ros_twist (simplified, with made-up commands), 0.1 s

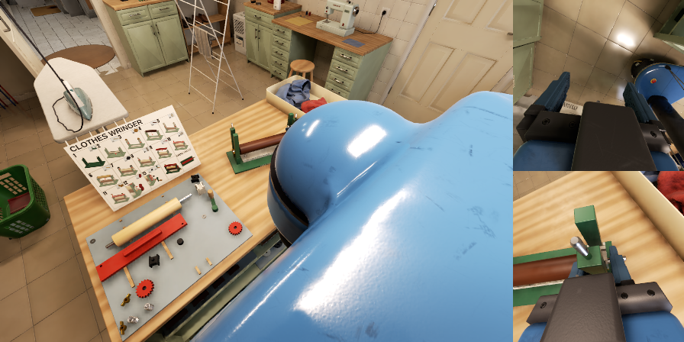R 399 -834 947, 64 -42 -64, -55 -84 1, 37. L 321 670 842, 0 0 -100, 0 -100 0, 94. Base. Head -55 51. Camera 74 -62 1627, 36 -52 -77, -82 -57 0

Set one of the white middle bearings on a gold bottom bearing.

right_twist: {linear: {x: 0.000, y: 0.000, z: 0.000}, angular: {x: 0.00, y: 0.00, z: 0.00}}
right_gripper: {position: 0.039}
left_twist: {linear: {x: 0.000, y: 0.000, z: 0.000}, angular: {x: 0.00, y: 0.00, z: 0.00}}
left_gripper: {position: 0.094}
cmd_vel: {linear: {x: 0.000, y: 0.000}, angular: {z: 0.00}}
head: {pan: 0.00, tilt: 0.00}
